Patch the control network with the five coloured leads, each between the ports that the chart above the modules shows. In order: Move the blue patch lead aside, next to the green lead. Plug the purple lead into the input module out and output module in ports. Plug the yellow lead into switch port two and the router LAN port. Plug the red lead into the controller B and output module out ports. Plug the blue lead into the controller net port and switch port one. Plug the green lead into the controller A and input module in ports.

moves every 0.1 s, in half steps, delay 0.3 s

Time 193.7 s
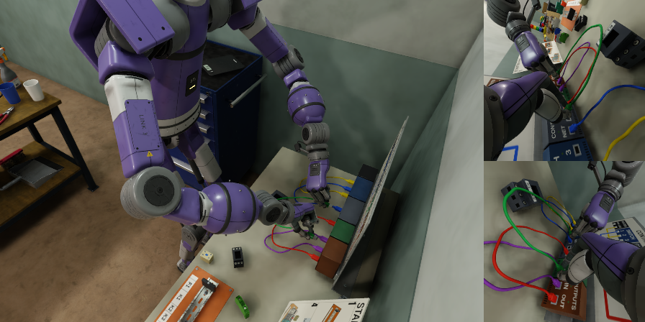C544 R554689374549582470555498583001t515536624i516558625m507545563r490544555e458611346 L571690402549582470550502587001t515465624i516442626m507455562r490457556e544620503

L507508496500500500500
hold
hold
L502500496501500502500
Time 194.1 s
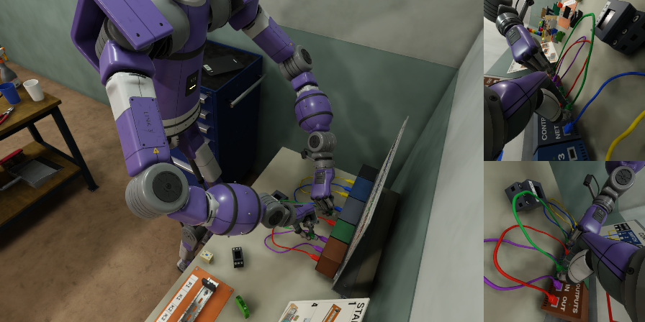C544 R554690374550582472553498585001t515536624i516558625m507545563r490544555e462608345 L575695399548582468553503585001t515465624i516442626m507455562r490457556e549617495

L506500494
L507498493
L507500496
L505500497
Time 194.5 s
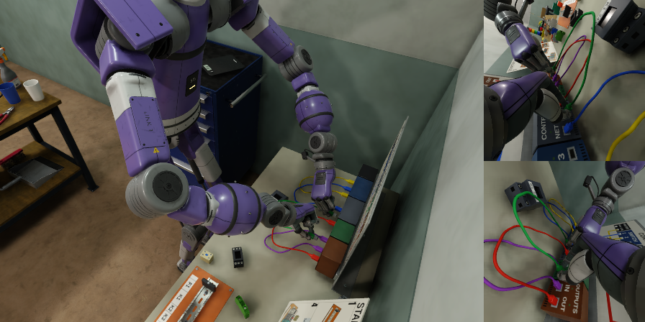C544 R554690374549582472553498585001t515536624i516558625m507545563r490544555e462608345 L575695398547582468553503585001t515465624i516442626m507455562r490457556e549617494

L505500497
L505500497
L505500497
hold
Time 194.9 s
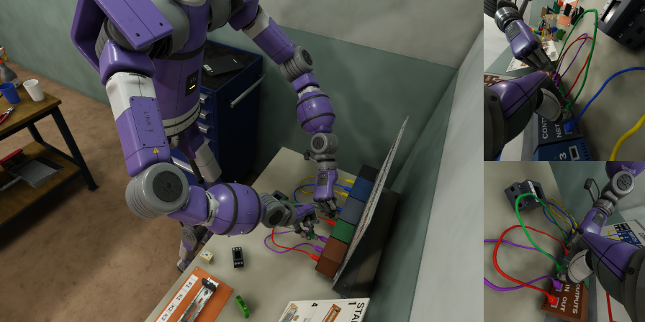C544 R554690374549582472553498585001t515536624i516558625m507545563r490544555e462608345 L576695398547582468553503585001t515465624i516442626m507455562r490457556e549617492

hold
hold
L505496497t502477491i504523490m500500501
L510494496499500498500t504466483i507534481
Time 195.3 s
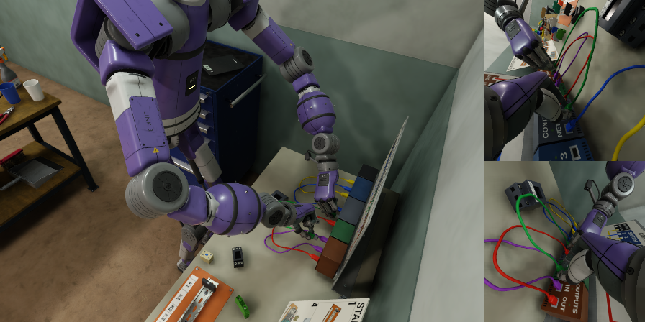C544 R554690375549582472553498585001t515536624i516558625m507545563r490544555e462608345 L577695397547582468553503585001t515465624i516442626m507455562r490457556e549617492

L516492492t504466483
L523492491t504465483i506535480
L528490488
L528492488t503466483m500500499
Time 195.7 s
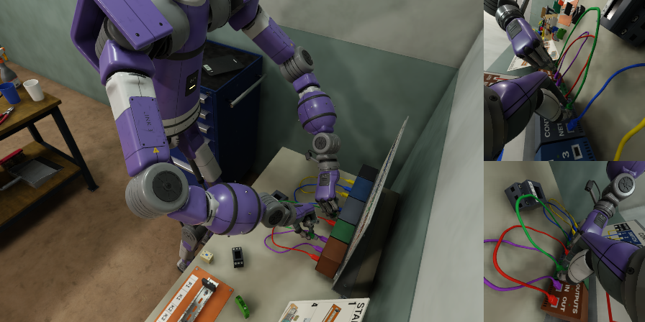C544 R554690375549582472553498585001t515536624i516558625m507545563r490544555e462608345 L578695397547582468553503585000t516464624i517442626m507455563r490457556e549617492

R502502499 L527492490e506494487
L525494492e505494490
L516500495
L506504499
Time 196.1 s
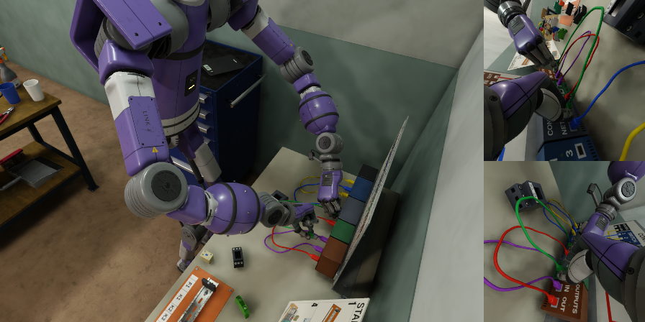C544 R554690375550582472553498585001t515536624i516558625m507545563r490544555e462608345 L579694396546583468554503584000t518464624i516442625m507455563r490457556e550617490

L506504499
hold
hold
hold
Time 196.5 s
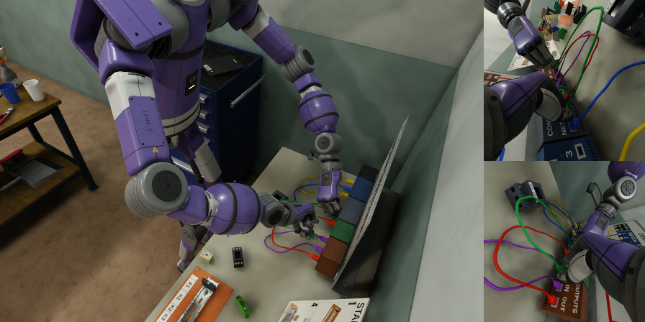C544 R554690375550582472553498585001t515536624i516558625m507545563r490544555e462608345 L578694396547582468553503585000t518463624i516442625m507455562r490457556e550616490

L502500499500500500500
hold
hold
hold
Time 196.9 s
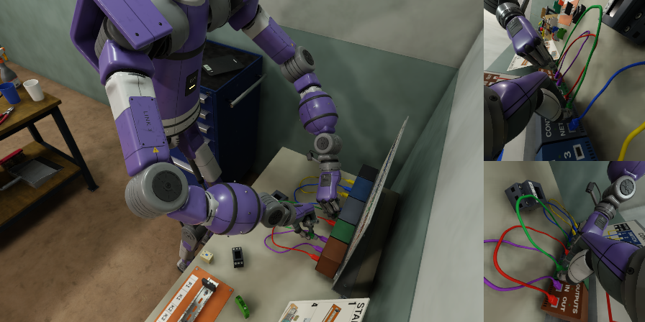C544 R554690375550582472553498585001t515536624i516558625m507545563r490544555e462608345 L578694396547582468553502585000t518463624i516442625m507455562r490457556e550616490

L500500500500500500500
hold
hold
Lt504465482i507534481
L500500500
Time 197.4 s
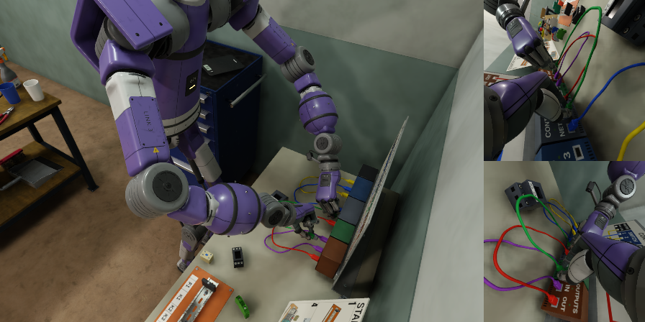C544 R554690374549582472553498585001t515536624i516558625m507545563r490544555e462608345 L578695396547583468554502584000t517464624i516442625m507455562r490457556e550616490

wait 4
Lt502480492i504521491
Lt500498499i500502499
Lt500501500i500499500
Lt500501500i500499500
Lt500501500i500499500
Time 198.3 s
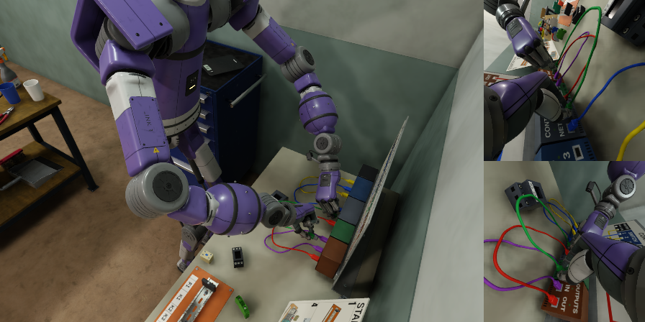C544 R554690374549582472553498585001t515536624i516558625m507545563r490544555e462608345 L578695396547583468553502584000t517464624i516442626m507455562r490457556e550616490

Lt500502500i500498500
Lt500503500i500497500
hold
Li500499500m500500502r500501501
Lt499500500i500501500m500501505r500502505
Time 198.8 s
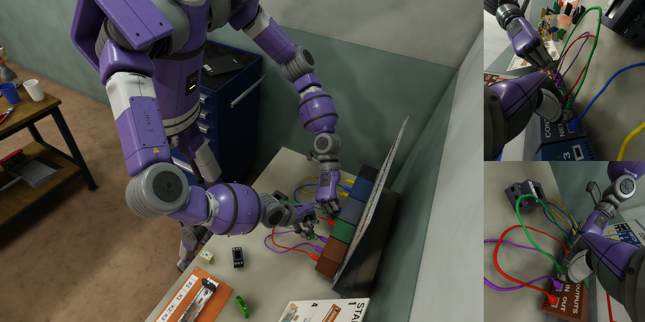C544 R554690374549582472553498585001t515536624i516558625m507545563r490544555e462608345 L578695396547583468554502584004t517467624i516439626m507455562r490457556e550616490

L498502501t499500500
L494502506499498498500m500501505r500501504
L489504509m499501505r500500504
L482506513m499500505r500500504
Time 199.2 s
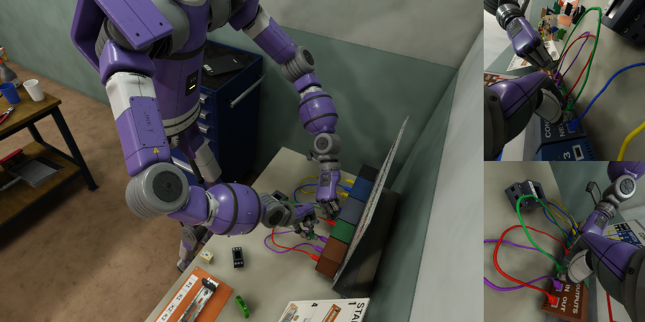C544 R554690374549582472553498585001t515536624i516558625m507545563r490544555e462608345 L578695396547583468553502584007t516469624i516437626m507455564r490458558e550616490

L481506512m500501503
L488502507t499500500m500500502r500500502
Lm500500502
hold
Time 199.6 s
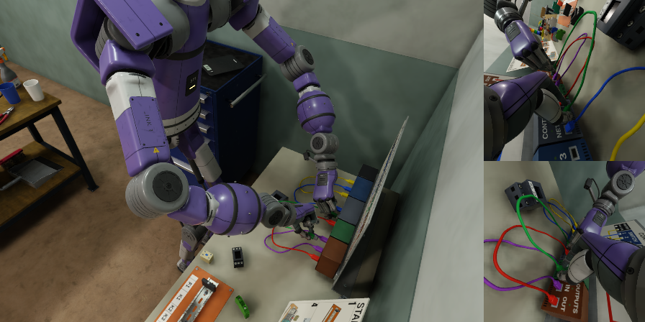C544 R554690374549582472553498585001t515536624i516558625m507545563r490544555e462608345 L576696398547582468553502585006t516469624i516438626m506457571r490459564e550616493

hold
Lt500495500i500506500
hold
Lt500495500
Lt500498499i501505498
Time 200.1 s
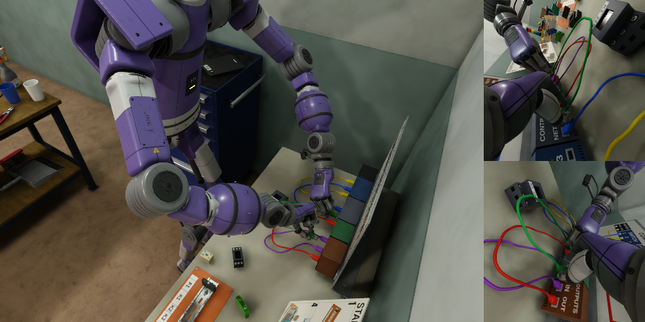C544 R554690374549582472553498585001t515536624i516558625m507545563r490544555e462608345 L574696399547582468553502585006t515469624i516438626m506457574r490459566e549616494

Lt500498500i500501499
hold
L503500498t500497499i500503499
L510498494t501492497i502510497m500500497r500500498
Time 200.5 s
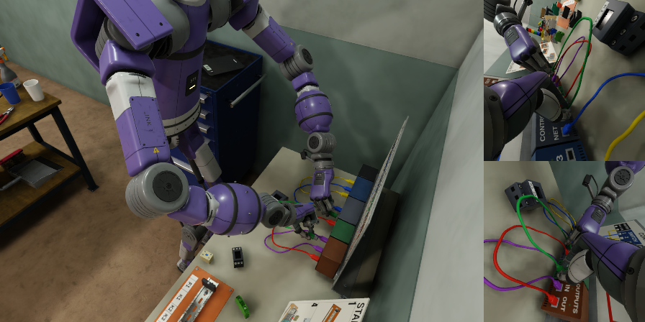C544 R554690374549582472553498585001t515536624i516558625m507545563r490544555e462608345 L574696399547582468553502585000t515464624i516444626m506457574r490459566e549616494

L516496492i502509497r500500497
L524492490499500498500t500491497i501510497m500500497
L528492488t499489496i501511496m500500497r500500497
L531490486t499487496i502513495m500500497r500500497
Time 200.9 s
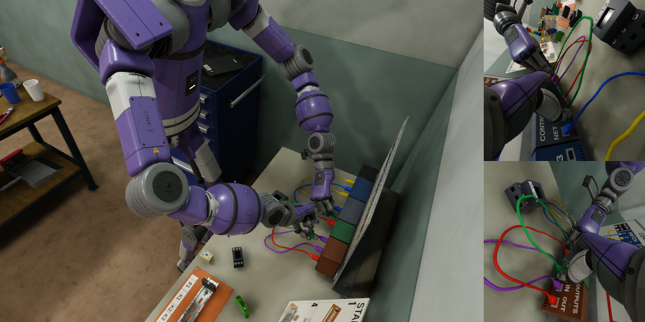C544 R554690375549582472553498585001t515536624i516558625m507545563r490544555e462608345 L575696399547582468553502585000t516463624i516445625m506457573r490459565e550616493

L531490486t499486495i502514494m500500497
Lt499486495m500500497r500500497
L524490493i502513495m500500497
L516494495m500500497r500499497
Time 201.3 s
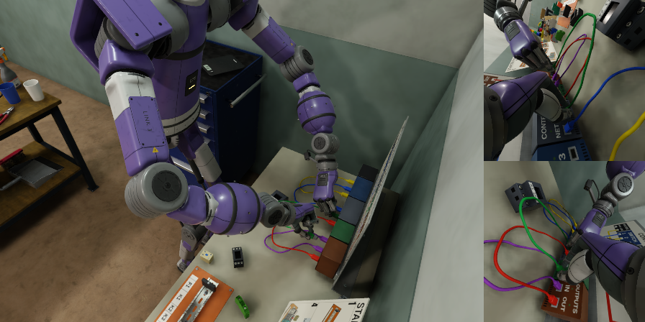C544 R554690375550582472553498585001t515536624i516558625m507545563r490544555e462608345 L576696397546583468554502584000t518463624i517446625m506456569r490459561e550616491

L509496499i502513495m500500497e506494501
L503500501e504494502
L501502502t498488496i501513495m500499498r500499499e501498502
Le501500502
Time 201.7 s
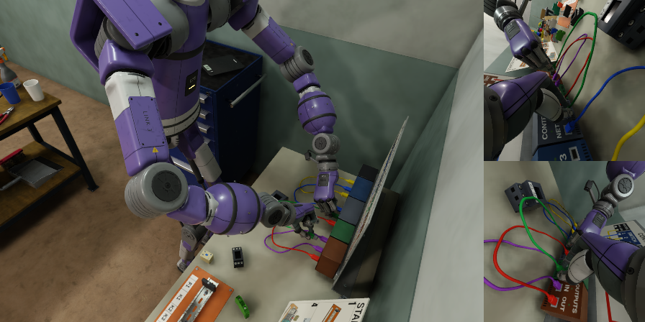C544 R554690374550582472553498585001t515536624i516558625m507545563r490544555e462608345 L577695397546583468554502584000t519463624i518446625m506456565r490459558e550616491

Lt499489496i502512495m500499499
Rt502512497i502487495 Li501511496
Lt499490497
Lt499491497i501509496m500500501
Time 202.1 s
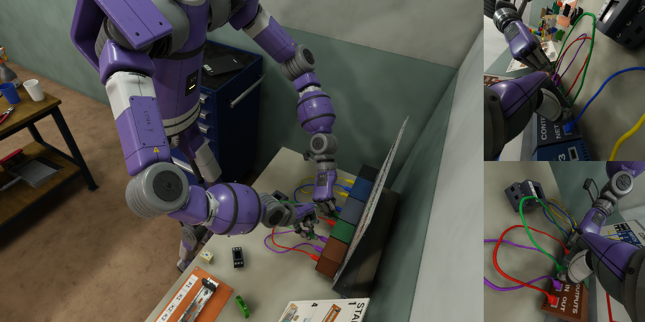C544 R554690374549582472553498585001t515536624i516558625m507545563r490544555e462608345 L576696398547582468553502585000t517463624i517446625m506456563r490458556e550615492

Lt499497499i501503498m500502503r500501503
Lt499503500i500496500m500500506r500501505
Lt498506501i499493501m500501506r500503507
Lt498506501i498493501r500502507
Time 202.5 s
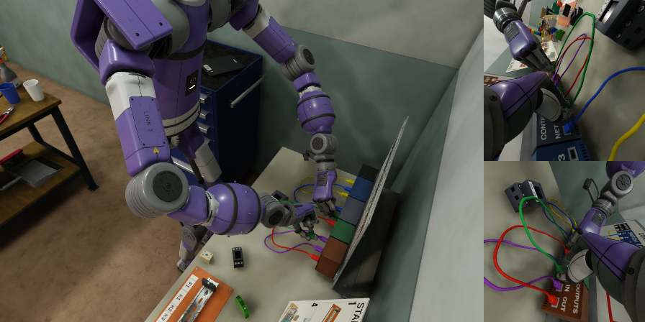C544 R554690375549582472553498585002t516535625i516558625m507545563r490544555e462608345 L576696398547582468553502585000t517463624i516445625m506455563r490457556e550616492

Lt498505500i498494500m500500502r500501505
Lt500502500i500498500m500500502
Lt500500499m500500502
L498500501t500499500i500501500m500500502
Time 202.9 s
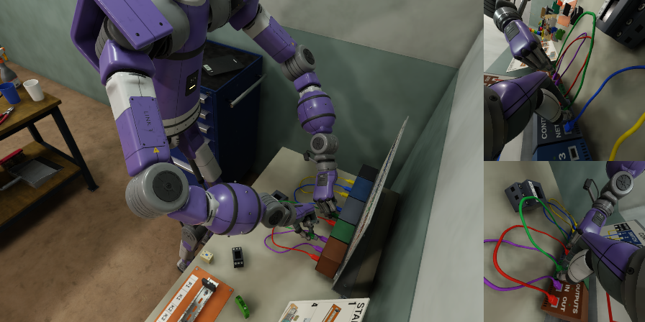C544 R554690374549582472553498585002t516535625i516558625m507545563r490544555e462608345 L577696398548582468553502585005t515468625i516439626m506456569r490460564e550615492

Rt502513495 Lm500500502
L497494502m500500502
L490482506m500500502
L481470514
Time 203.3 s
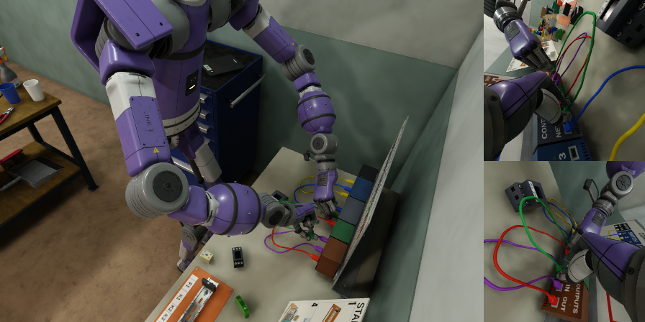C544 R554690374549582472553498585002t516535625i516558625m507545563r490544555e462608345 L577696397548582468553502585007t515469624i516437626m506456571r490460566e550615492

L474464526
R504498507 L472460546500498500500
R510498520 L473462571500492500500
R519498538 L479470588500484500500
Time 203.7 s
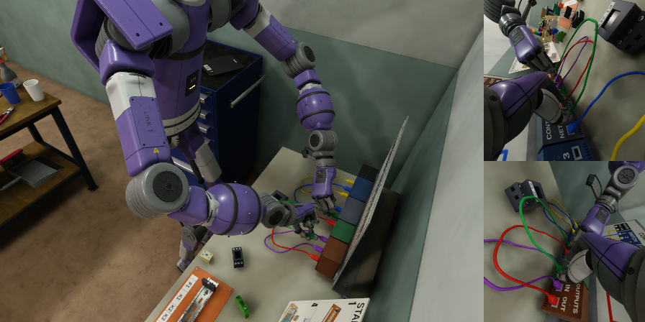C544 R554690374549582472553498585001t516535624i516558625m507545563r490544555e462608345 L574692399548582468553502585006t515468624i515438625m507456574r490460566e551614496

R531500554 L491480600502478499500
R538508550 L499486602503476498500
R532524522 L503492589502478499500
R526530500 L503494573502482499500
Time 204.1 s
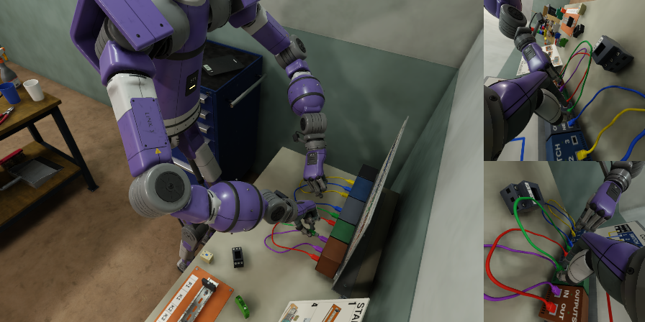C544 R556690377549582472553498585002t516535624i516558625m507545563r490544555e463610347 L569685410549582470549502587006t515468624i515438625m507456574r490460566e545615514

R521522492 L501496551502486499500
R514512492 L500498531
L499500514500496500500
hold
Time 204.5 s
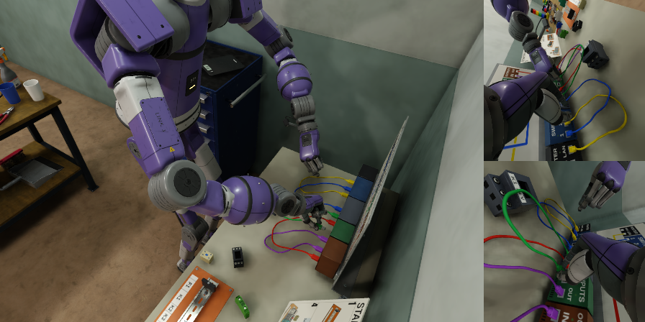C544 R563694385549582472553498585002t516535624i516558625m507545563r490544555e471614353 L569682433554582481533500594006t515468624i515438625m507456574r490460566e536613530

R500500500
hold
hold
hold
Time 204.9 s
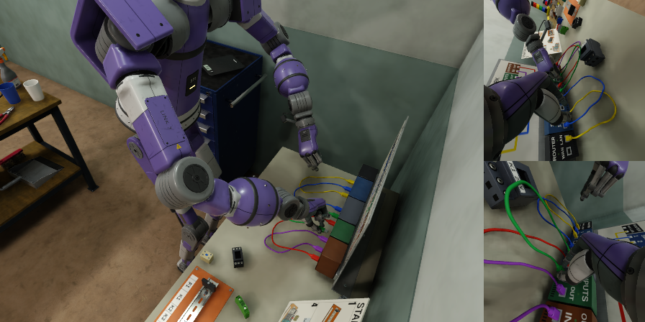C544 R565695384549582472553498585002t516535624i516558625m507545563r490544555e473613354 L569682437555582483529500596006t515468624i515438625m507456574r490460566e533612534

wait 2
R506498499t500513496
R511498495
R511498495
R508500498
R505500497
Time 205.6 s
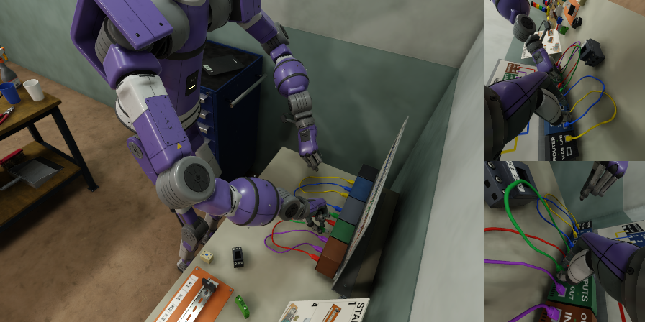C544 R566695383549582472553498585002t516535624i516558625m507545563r490544555e474613354 L569682437555582483529500596006t515468624i515438625m507456574r490460566e533612534

R505500497
R505500497
R507498496
hold
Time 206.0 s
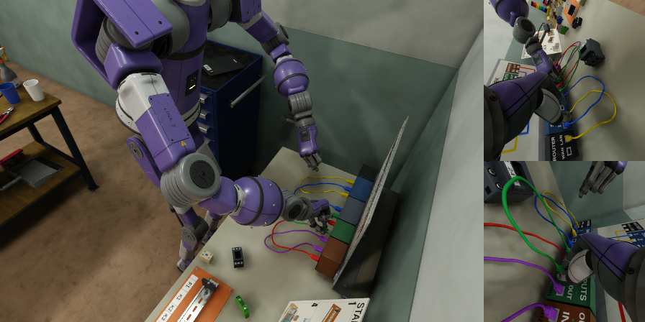C544 R567695383549582472553498585002t515535624i516558625m507545563r490544555e476611355 L569682437555582483529500596006t515468624i515438625m507456574r490460566e533612534

R504500495499500498500
hold
hold
hold
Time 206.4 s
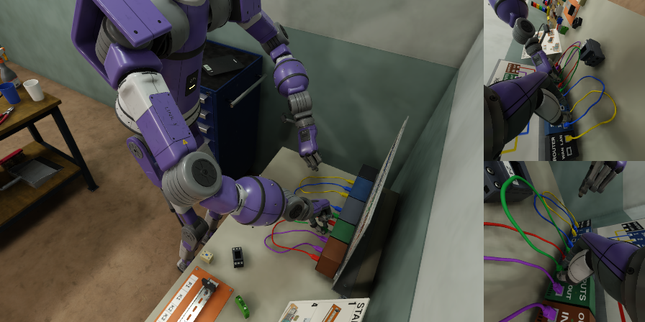C544 R568695383549582472553497585002t516534624i516557625m507545563r490544555e477611355 L569681437555582483529500596006t515468624i515438625m507456574r490460566e533612534

R499500498
R494500499
Rt502514495i502489496
R496502500
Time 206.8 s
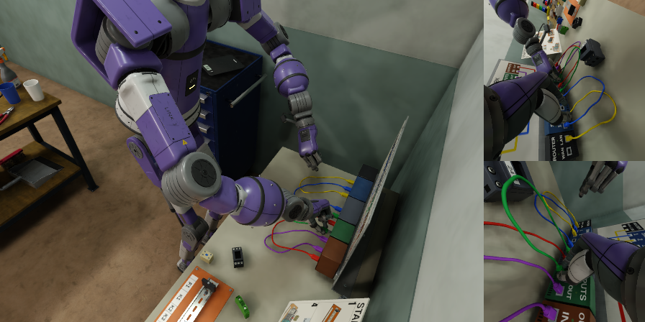C544 R568695383550582472552497585002t516534624i516557625m507545563r490544555e477611355 L569681437555582483529500596006t515468624i515438625m507456574r490460566e533612534

R498502501
R502500499
R506498499
R505500497
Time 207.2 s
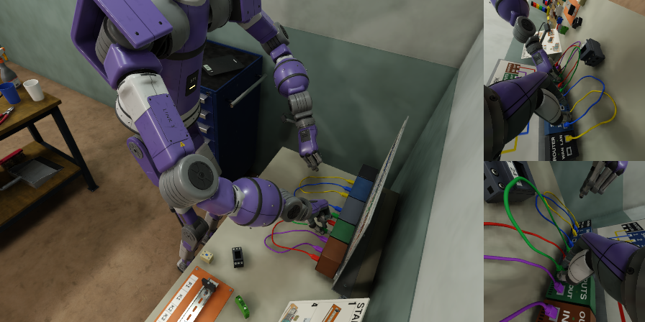C544 R567695383550582471553498585001t515535624i516558625m507545563r490544555e476612354 L569682437555582483529500596006t515468624i515438625m507456574r490460566e533612534

R505500497
R505500497
R505500497
hold
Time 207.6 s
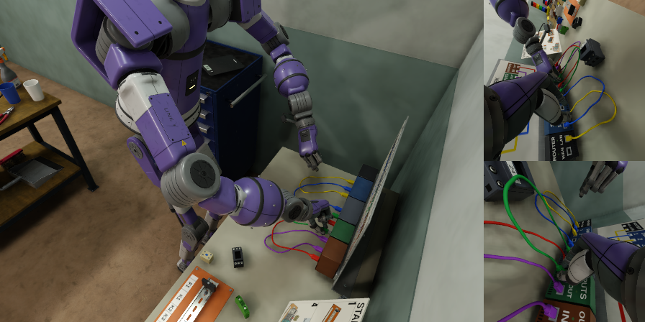C544 R568695382550582472553498585001t516535624i516558625m507545563r490544555e477611355 L569682437555582483529500596006t515468624i515438625m507456574r490460566e533612534

hold
hold
R504498495t501522492i503480491r500499501
R506498491t503532484i506469483
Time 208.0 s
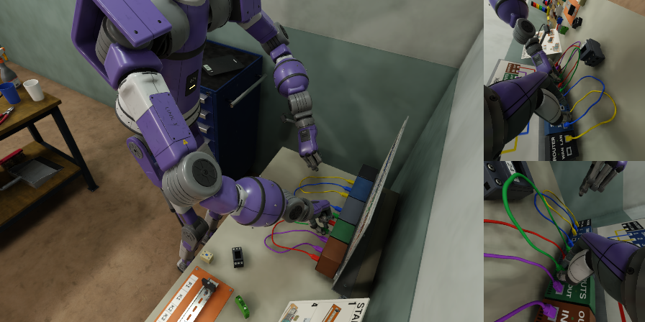C544 R568695382550582472553498585001t516535624i516558625m507545563r490544555e477611355 L569682437555582483529500596006t515468624i515438625m507456574r490460566e533612534

R513496487t504533484
R518494484t504533484i507469483
R519492481r500501499
R521492477t502533484 L502500499
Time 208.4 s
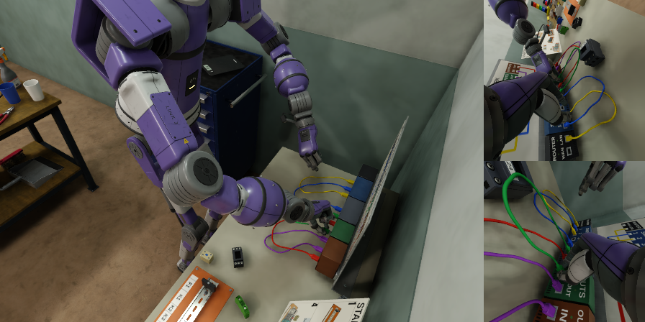C544 R568695382550582472552497585000t516536624i516558625m507545563r490543556e478610354 L569682437555582483529500596006t515468624i515438625m507456574r490460566e533612534

R521494477
R518496480
R512500488
R506504494
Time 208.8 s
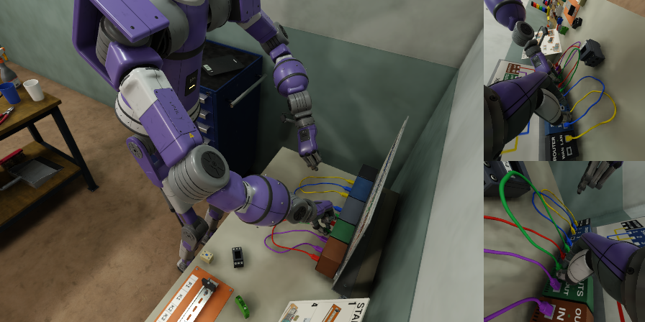C544 R569695381549583472552498585000t518536624i516558625m507545563r490543556e482607354 L569681437555582483529500596006t515468624i515438625m507456574r490460566e533612534

R505504492
R506502491
hold
hold
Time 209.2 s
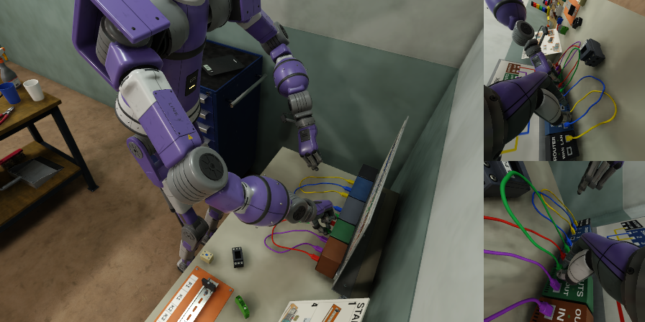C544 R569695381549582472552498585000t518536624i516558625m507545563r490544555e481608354 L569681437555582483529500596006t515468624i515438625m507456574r490460566e533612534

hold
R502500499500500500500
hold
hold
hold
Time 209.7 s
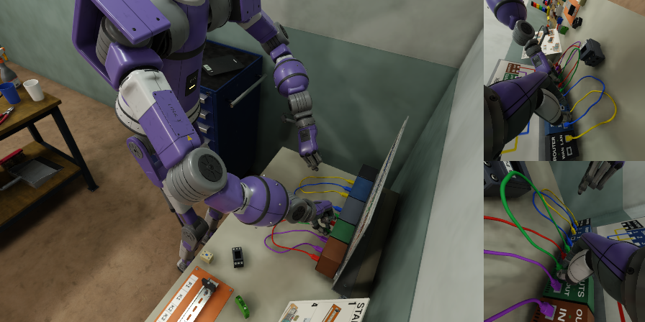C544 R569695381550582472552498585000t517536624i516558625m507545563r490544555e480608355 L569681437555582483529500596006t515468624i515438625m507456574r490460566e533612534

R500500500500500500500
hold
Rt504533483
hold
